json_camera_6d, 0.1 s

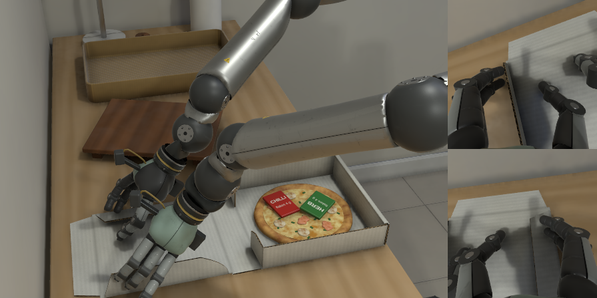R -202 141 1164, -61 74 27, -23 -50 83, 66, tips 0 -39 145, 23 37 147, 0 45 146, -23 102 130. L -154 214 1047, -62 72 33, 8 -35 93, 58, tips 0 37 145, 23 -38 146, 0 -38 147, -23 -103 129. Base. Camera 791, -1 -83 -56
{"right": {"position": [-0.202, 0.141, 1.164], "rotation": [-0.754, -0.448, -0.480, -0.232, -0.502, 0.833], "gripper": 0.066, "thumb": [0.000, -0.039, 0.145], "index": [0.023, 0.037, 0.147], "middle": [0.000, 0.045, 0.146], "ring": [-0.023, 0.102, 0.130]}, "left": {"position": [-0.154, 0.214, 1.047], "rotation": [-0.783, -0.602, -0.157, 0.084, -0.352, 0.932], "gripper": 0.058, "thumb": [0.000, 0.037, 0.145], "index": [0.023, -0.038, 0.146], "middle": [0.000, -0.038, 0.147], "ring": [-0.023, -0.103, 0.129]}, "base": [0.000, 0.000, 0.000]}

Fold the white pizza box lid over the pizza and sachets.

{"right": {"position": [-0.203, 0.135, 1.177], "rotation": [-0.750, -0.423, -0.508, -0.257, -0.520, 0.814], "gripper": 0.051, "thumb": [0.000, -0.040, 0.145], "index": [0.023, 0.037, 0.146], "middle": [0.000, 0.029, 0.146], "ring": [-0.023, 0.102, 0.129]}, "left": {"position": [-0.152, 0.222, 1.053], "rotation": [-0.791, -0.596, -0.140, 0.090, -0.339, 0.936], "gripper": 0.069, "thumb": [0.000, 0.048, 0.146], "index": [0.023, -0.036, 0.146], "middle": [0.000, -0.038, 0.147], "ring": [-0.023, -0.103, 0.129]}, "base": [0.000, 0.000, 0.000]}
